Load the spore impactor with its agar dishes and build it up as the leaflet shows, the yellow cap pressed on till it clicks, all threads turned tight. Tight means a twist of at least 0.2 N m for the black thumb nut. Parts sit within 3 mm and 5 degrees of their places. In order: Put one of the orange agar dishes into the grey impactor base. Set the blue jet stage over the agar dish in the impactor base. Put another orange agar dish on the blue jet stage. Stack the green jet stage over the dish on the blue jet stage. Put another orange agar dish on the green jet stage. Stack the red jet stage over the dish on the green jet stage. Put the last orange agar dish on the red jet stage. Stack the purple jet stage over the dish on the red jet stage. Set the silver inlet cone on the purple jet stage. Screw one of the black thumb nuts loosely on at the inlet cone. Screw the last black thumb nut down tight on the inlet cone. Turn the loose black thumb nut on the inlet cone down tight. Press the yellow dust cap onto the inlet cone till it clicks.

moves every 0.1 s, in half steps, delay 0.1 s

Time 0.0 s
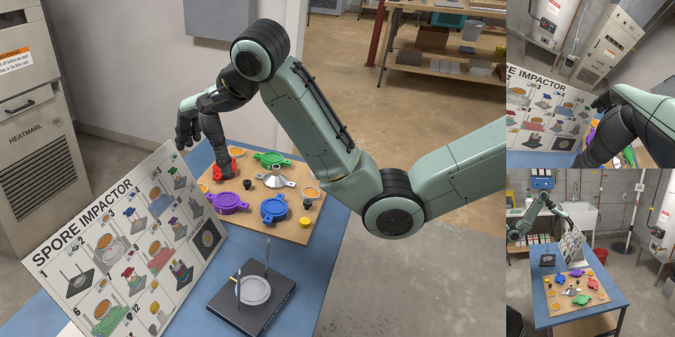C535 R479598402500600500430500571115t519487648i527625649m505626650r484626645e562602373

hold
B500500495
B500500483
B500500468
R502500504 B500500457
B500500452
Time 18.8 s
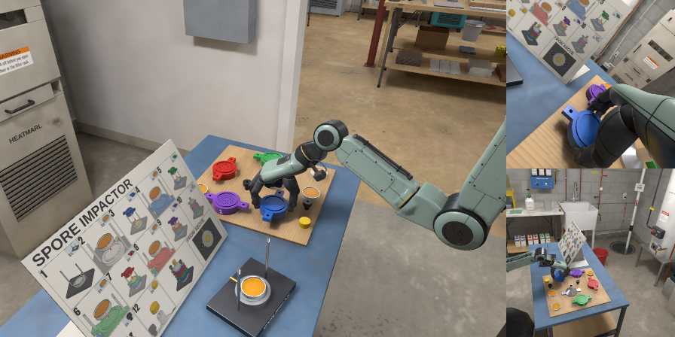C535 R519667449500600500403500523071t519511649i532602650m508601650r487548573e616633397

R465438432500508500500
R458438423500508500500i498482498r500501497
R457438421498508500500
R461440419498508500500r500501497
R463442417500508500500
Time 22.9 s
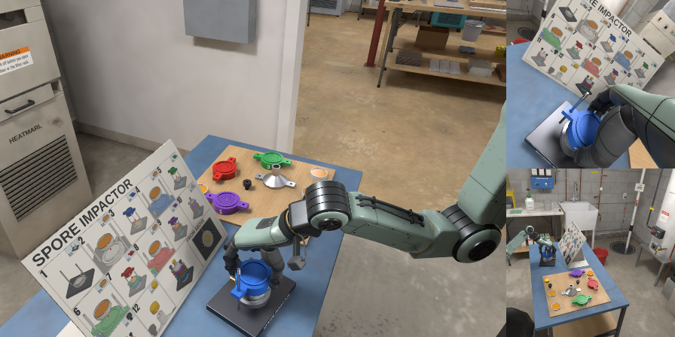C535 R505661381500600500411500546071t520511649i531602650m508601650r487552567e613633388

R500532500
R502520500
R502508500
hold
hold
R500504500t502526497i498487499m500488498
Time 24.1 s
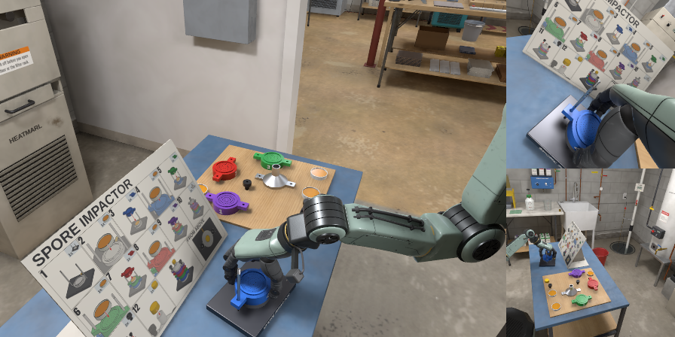C535 R505668381500600500411500546075t520509649i531604650m508603650r487552567e615633389

R500496500t500493500i500507500m500507500r500498503
R500486500t499492500i500507500m500508500r500497507
R500472500t499495500i500504500m500504500r500497508
R500450500t499499500i499500500r500498508
R500428500r500499506
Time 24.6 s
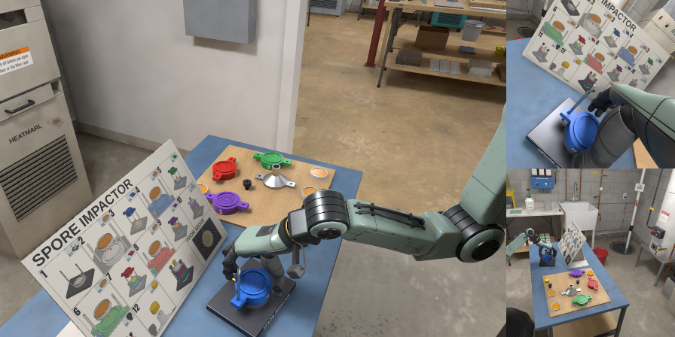C535 R505664381500600500411500546090t520501649i531611650m508610650r487549574e615633388

R502416502
R503416508i500499500
R513442528500496498500
R523474549500492498500r500500501
R534500570500490500500
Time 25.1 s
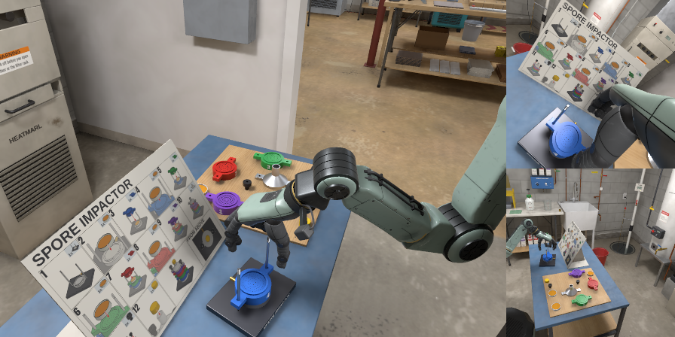C535 R507645385500600500410500544089t519502649i530610650m508610650r487548579e608632388

R541512585500490500500
R544518592500490500500
R542520591502488500500
R542520589502488500500
R542518587502490500500
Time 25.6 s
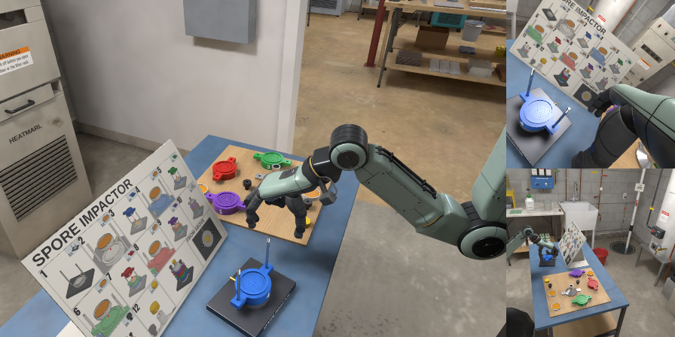C535 R518648409500600500406500534089t519502649i530610650m508610650r487548580e621633391

R542518587502490500500
R543520585500490498500
R541518585500490498500
R541518585502490500500
R541518587502490500500
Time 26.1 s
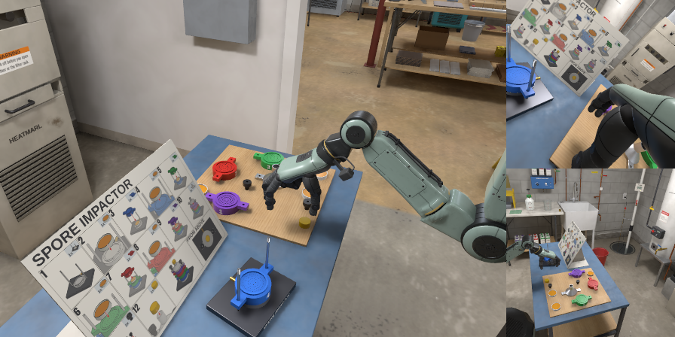C535 R530653433500600499403500524089t519502649i530610650m508610650r487548580e626633389

R542520589502488498500
R542518589502488498500
R542518589500490498500
R540518589500490498500
R541518587502488498500
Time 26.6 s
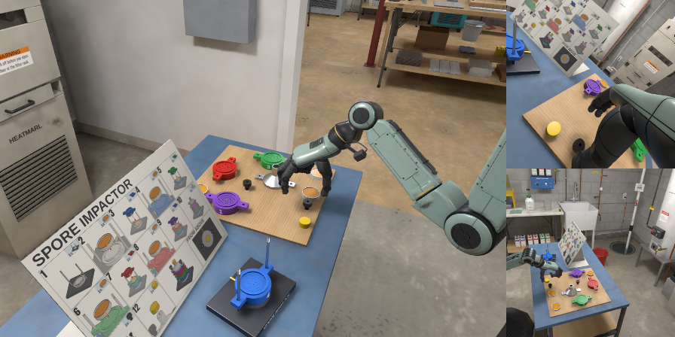C535 R542659457500600499401500514089t519502649i530610650m508610650r487548580e622633394

R536516574502490500500
R528514557502494500500
R516516536502496498500
R506518515
R502512502
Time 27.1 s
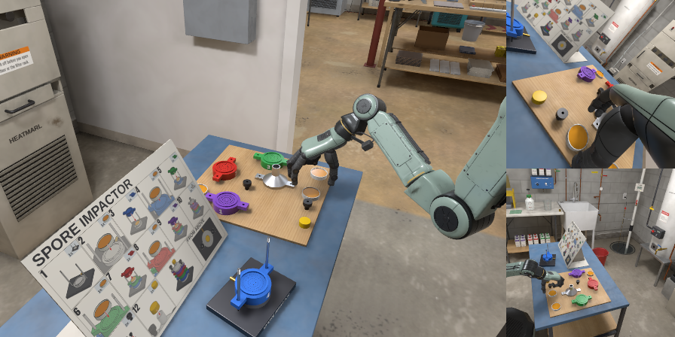C535 R549663473500600500400500506089t519502649i530610650m508610650r487548580e617632403

hold
R500500500
hold
Rt500501500i500499500m500499500
R500508498t500504500i500495500m500495500
R500518498t500508500i500492500m500492500
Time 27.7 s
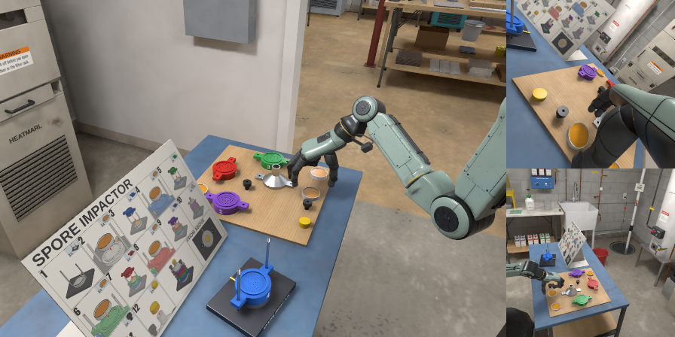C535 R549664473500600500400500506088t519502649i530610650m508610650r487548580e618632403

R500528498t500510500i500495500m500495500
R500532500t500504500i500495500m500495500
R500530500t500504500i500496500m500496500
R500524498t500501500i500498500m500498500
R500514498t500512499i500494500m500494499r500501498
